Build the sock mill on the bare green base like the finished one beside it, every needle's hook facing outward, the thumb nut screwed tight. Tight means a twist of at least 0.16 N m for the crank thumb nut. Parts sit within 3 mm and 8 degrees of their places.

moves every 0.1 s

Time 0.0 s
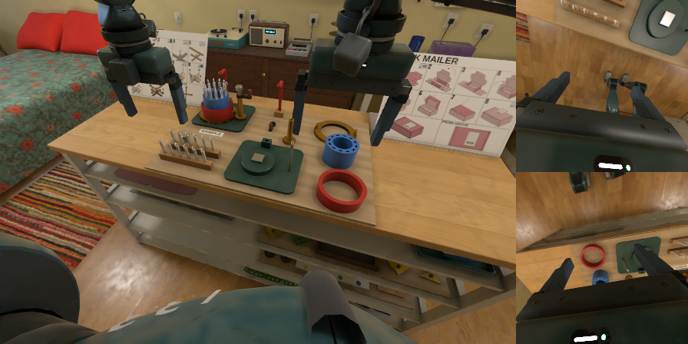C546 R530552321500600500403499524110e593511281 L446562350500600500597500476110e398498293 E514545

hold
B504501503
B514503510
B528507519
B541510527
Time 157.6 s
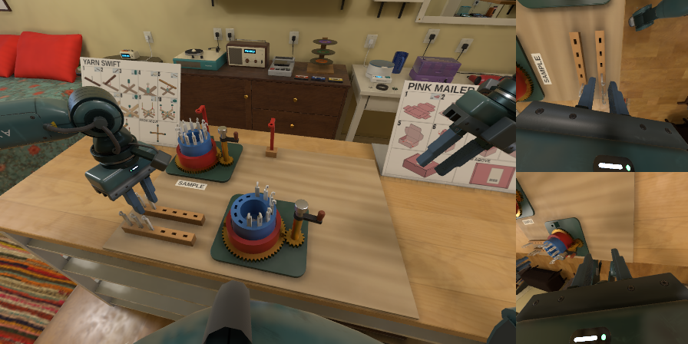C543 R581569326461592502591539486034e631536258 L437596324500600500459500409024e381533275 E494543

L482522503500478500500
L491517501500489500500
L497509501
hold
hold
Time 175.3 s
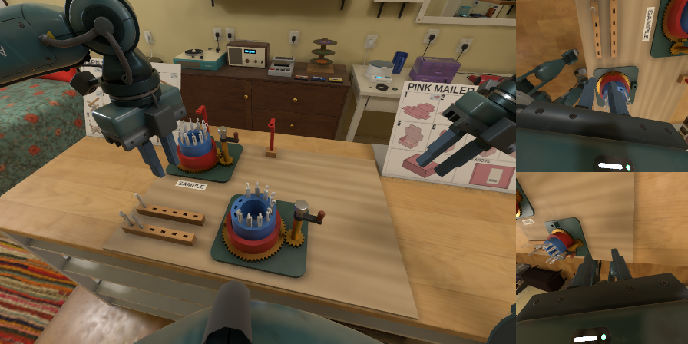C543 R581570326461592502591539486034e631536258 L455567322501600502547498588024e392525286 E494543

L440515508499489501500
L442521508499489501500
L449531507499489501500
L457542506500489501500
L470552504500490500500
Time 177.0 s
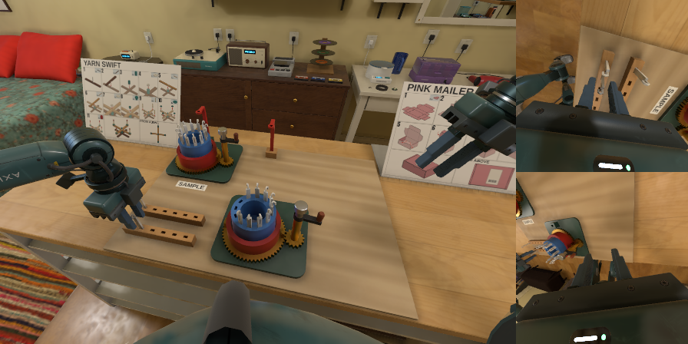C543 R581570326461592502591539486034e631536258 L425613326500600500520500598024e376546270 E494543

hold
hold
hold
hold
hold
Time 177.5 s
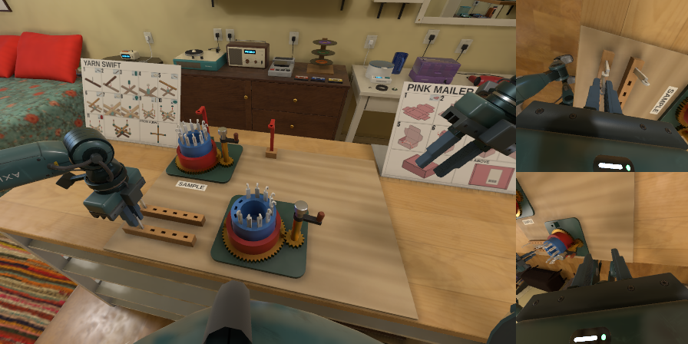C543 R581570326461592502591539486034e631536258 L425613326500600500520500598009e376546270 E494543

L500495500
L500487500
L501472500500505500500
L501457500500513500500
L504446501500523500500
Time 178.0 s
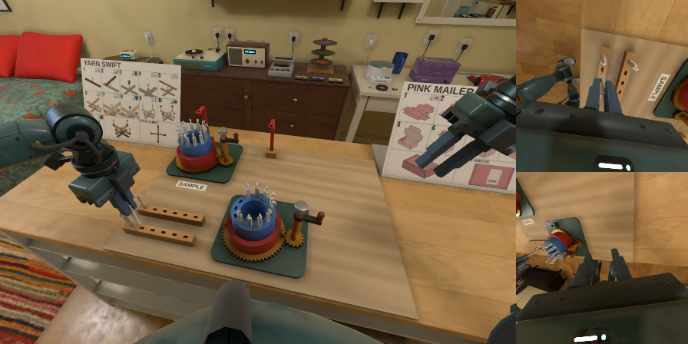C543 R581570326461592502591539486034e631536257 L425599326500600501533500595009e376543269 E494543

L510443502500532499500
L520448502500538499500
L530457503500540500500e515481519
L539469504500540500500e521484525
L545479506500540499500e524490527
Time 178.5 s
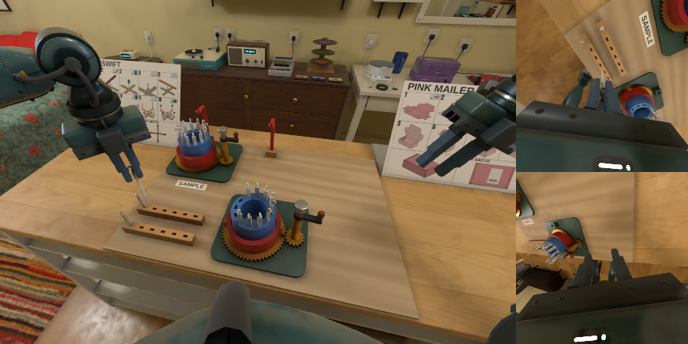C543 R581570326461592502591539486034e631536258 L440576328501600501586499552009e382532277 E494543

L548488506500540499500e527493528
L549495505500540499500
L551499505501541499500
L552500506500541498500
L553502506500540499500
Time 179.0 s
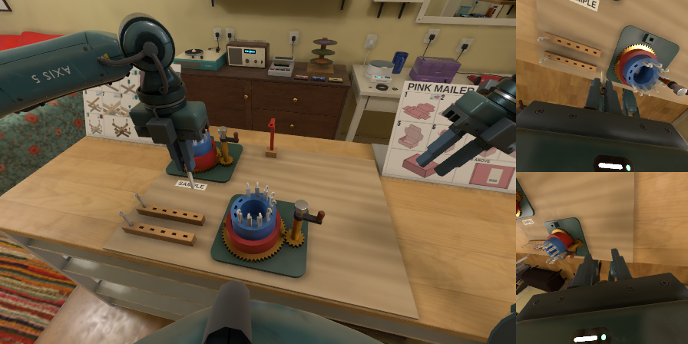C543 R581570326461592502591539486034e631536258 L466574331502600499598498480009e399531292 E494543

L555505506500538499500
L552511505500534499500
L543518504500528499500
L529521503501520499500
L514519501500511499500
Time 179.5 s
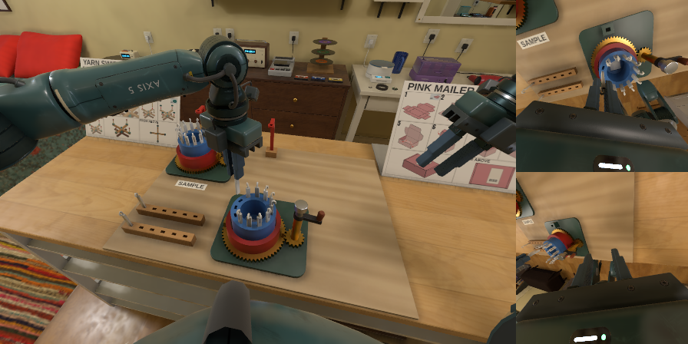C543 R581570326461592502591539486034e631536258 L487580333502600498577497436009e418534302 E494543

L504512501
L500506500
hold
hold
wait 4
L500504500501500500500
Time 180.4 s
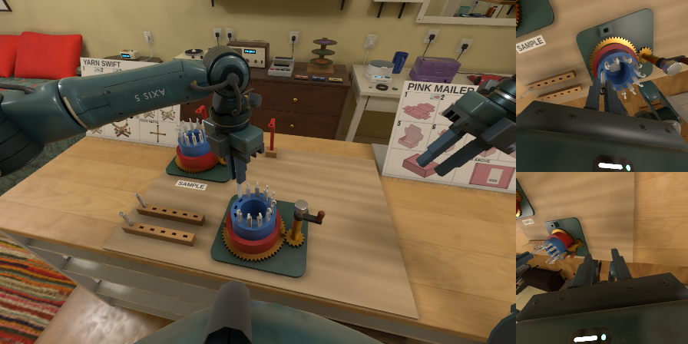C543 R581570326461592502591539486034e631536258 L488584333502600498575497434009e419536302 E494543

L500509500
L500511500501500501500
L500510500
L500511499
L500514500
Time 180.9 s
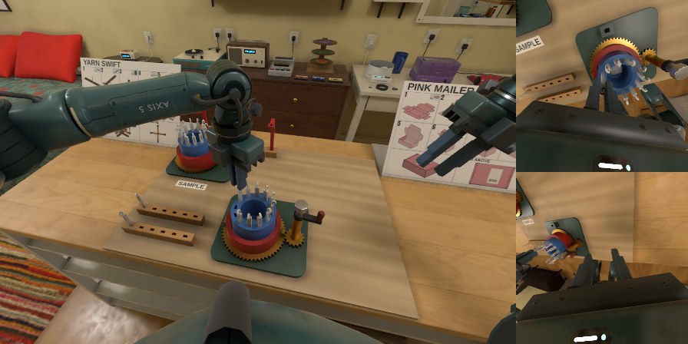C543 R581570326461592502591539486034e631536258 L489589333502600499575498434009e419538302 E494543

L500520500
L500524500
L500525500e499508500
L500523500
L500514500
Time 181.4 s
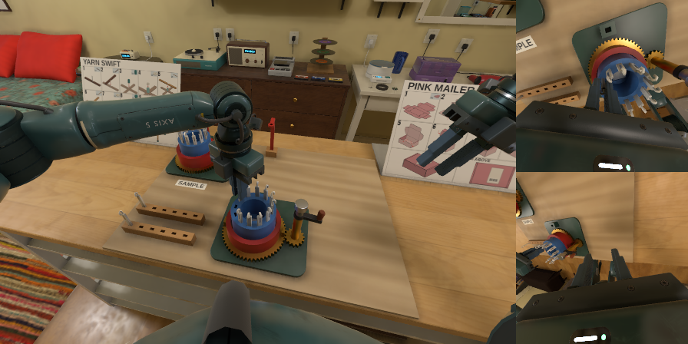C543 R581569326461592502591539486034e631536258 L489597333501600499575499434009e419541303 E494543

L500505500
hold
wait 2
L500503500500500500515
hold
hold
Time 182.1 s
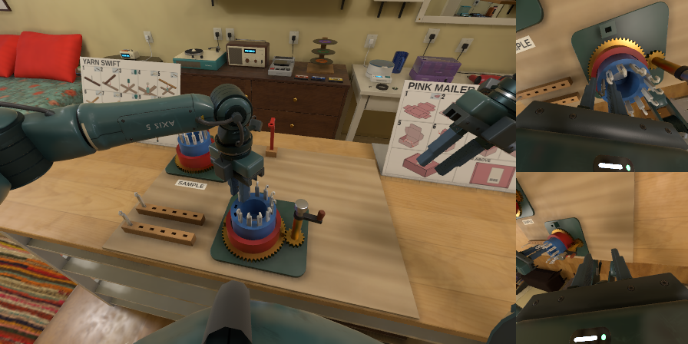C543 R581569326461592502591539486034e631535258 L489598333501600499575498434024e419541302 E494543

hold
hold
hold
L500495500
L500487500
L500473500
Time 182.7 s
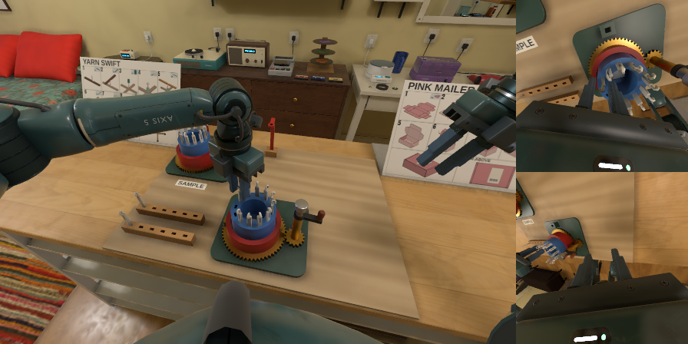C543 R581569326461592502591539486034e631535258 L489594333502600500575499434024e419540302 E494543

L500458500
L496447501500494500500
L491445502500484500500
L478451504500475500500
L462463506500470500500
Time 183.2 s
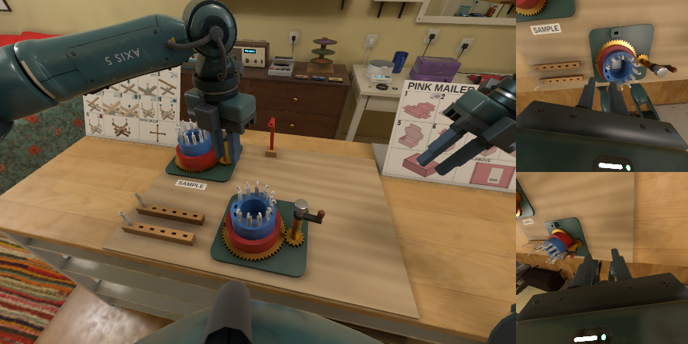C543 R581569326461592502591539486034e630535258 L482568334502600500590498455024e416528300 E494543

L450478507499467501500
L444493508499464501500
L442503508500462501500
L442508508500460501500
L443510508499460501500
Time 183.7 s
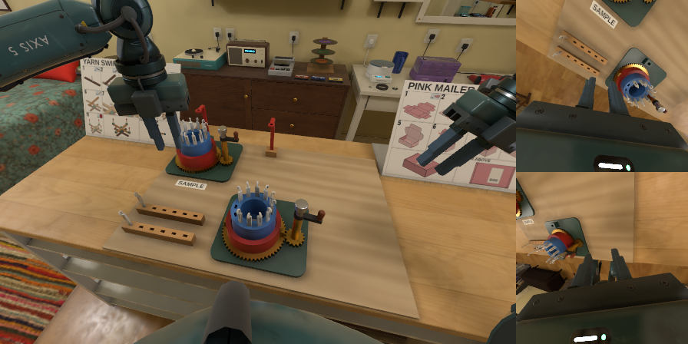C543 R581569326461592502591539486034e631536258 L453566338501600501597499522024e398527291 E494543

L444511508499460501500e471503478
L446516508500461501500
L448523507500461501500
L455535506500462500500
L464544505500464500500
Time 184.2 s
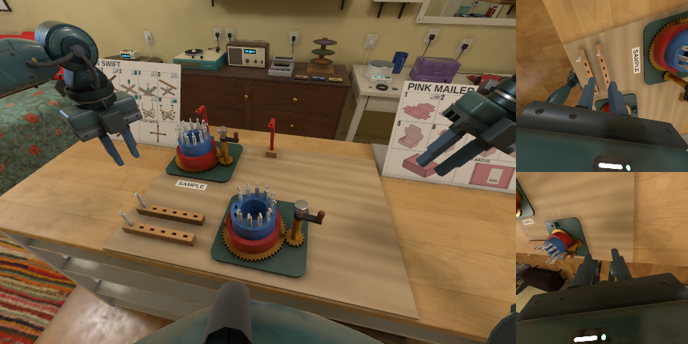C543 R581570326461592502591539486034e631536258 L426580342501600501559499581024e385532280 E494543

L475552504499467501500
L486556502499469501500
L495555501500476500500
L499550500501486500500
L500540500501494500500
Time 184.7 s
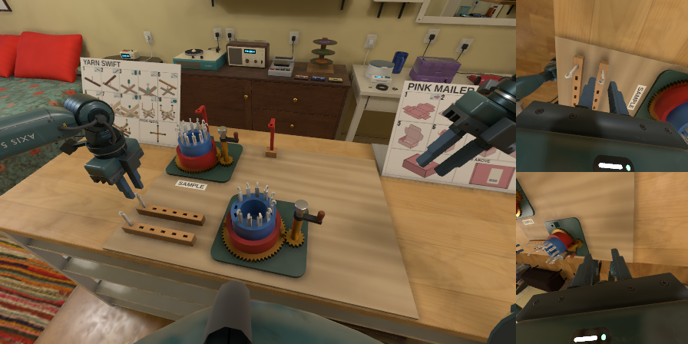C543 R581569326461592502591539486034e631536258 L421607342500600500521500598024e382544278 E494543

L500527500500498500500
L500514500e501501501
L500505500e500498500
L501500500
hold
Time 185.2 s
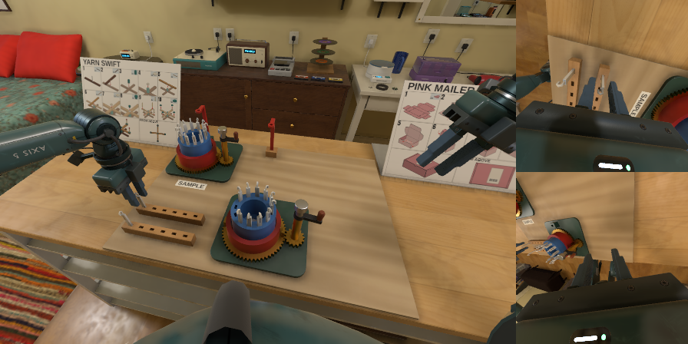C543 R581569326461592502591539486034e631536258 L421612342500600500520500598024e383546278 E494543

hold
hold
L500500500500500500476
hold
hold
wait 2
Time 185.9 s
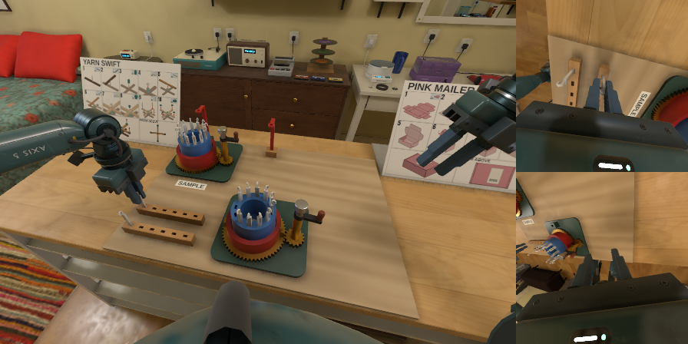C543 R581569326461592502591539486034e631536258 L421612342500600500520500598010e383546278 E494543

hold
L500495500
L500486500
L500470500500501500500
L501454500500503500500
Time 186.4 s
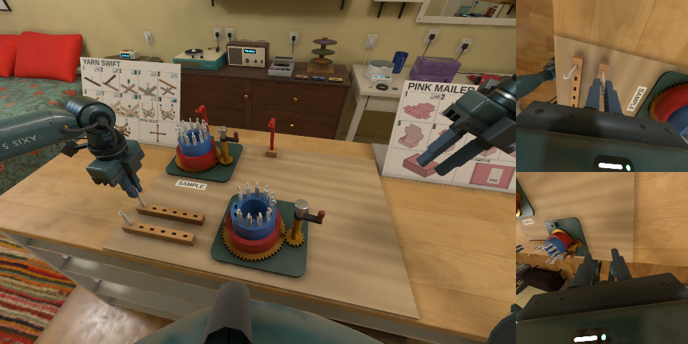C543 R581569326461592502591539486034e631536258 L421604342500600500521500598009e382543278 E494543

L510447497500508500500
L526451492500515500500
L542463487501521500500
L552476484501525500500
L558486483500528499500e519490518
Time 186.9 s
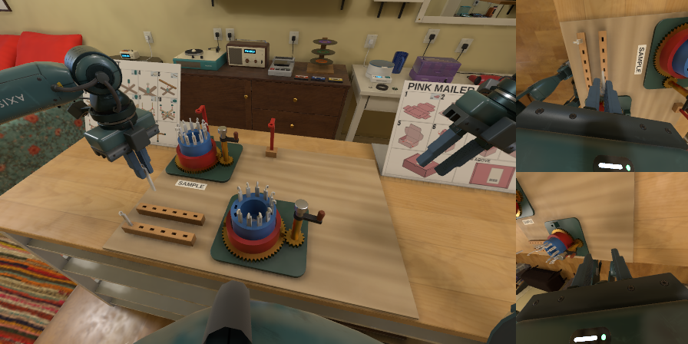C543 R581569326461592502591539486034e631535258 L439584337500600501553499585009e385535281 E494543

L560492482500529499500
L560495482500529499500
L560496481500529499500
L556497483500526499500
L550498484500522499500
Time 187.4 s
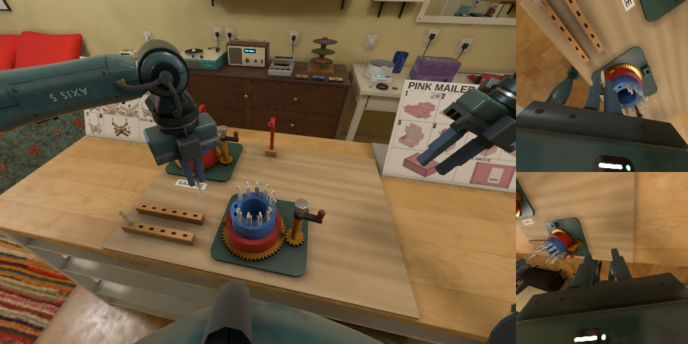C543 R581569326461592502591539486034e631535258 L470581327502600501588498548009e400532293 E494543

L543500487500517499500
L537501489500513499500
L529503492500509499500
L520506494500505499500
L510507497
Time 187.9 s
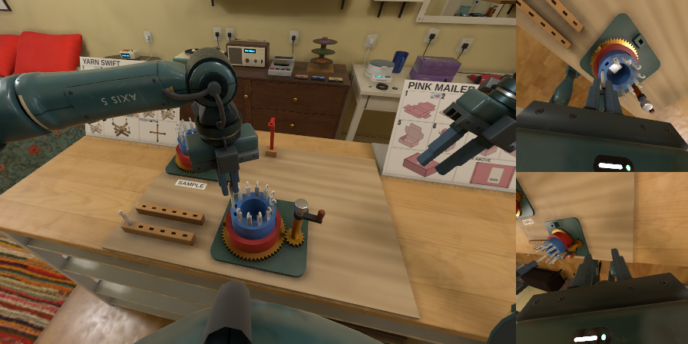C543 R581569326461592502591539486034e631535258 L486582322503600500595497532009e412532299 E494543

L504504498
hold
L500500500
hold
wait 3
L499505500
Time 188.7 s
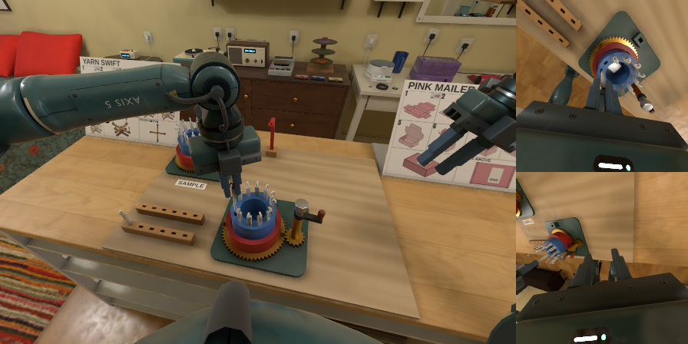C543 R581569326461592502591539486034e631535258 L486583322503600500595497532009e413533300 E494543

L498509499
L499510499501500500500
L500509500
L500512500
L500515500
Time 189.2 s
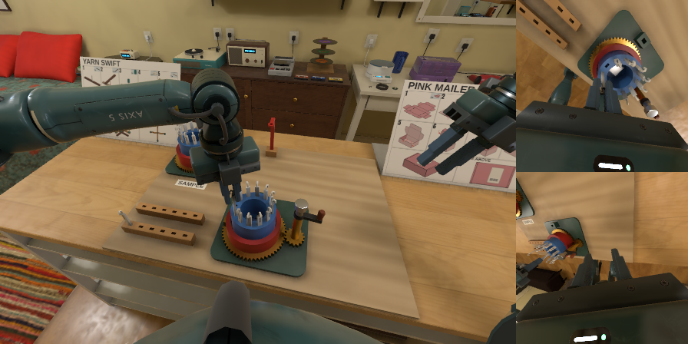C543 R581569326461592502591539486034e631535258 L486589322503600501595497532009e412535300 E494543

L500519500
L500523500
L500523500
L500521500
L500512500
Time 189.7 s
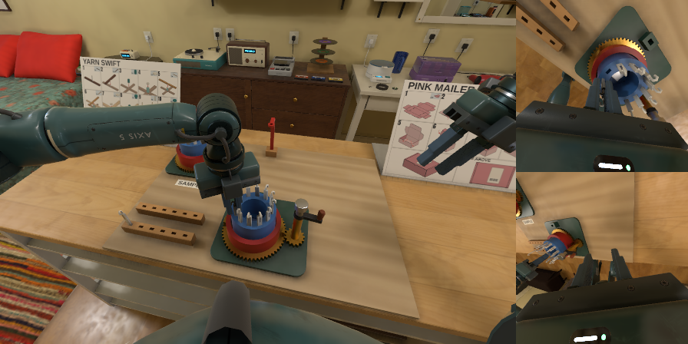C543 R581569326461592502591539486034e631535258 L486597322503600501595497532009e412540300 E494543

L500504500
hold
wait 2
L499504500499500501515
Le500496500
L500503500
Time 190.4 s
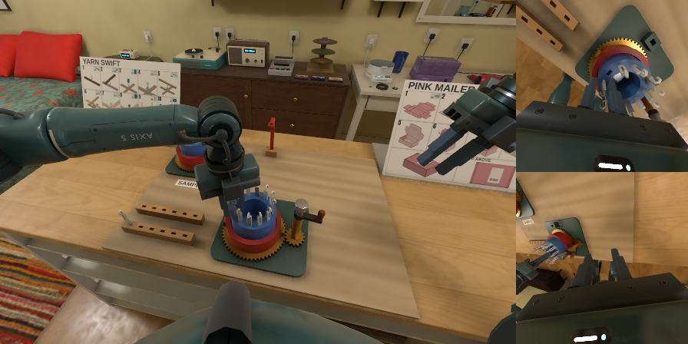C543 R581569326461592502591539486034e631536258 L486598322502600500595498532024e412540300 E494543

hold
hold
hold
L500495501
L500487500
L500473500
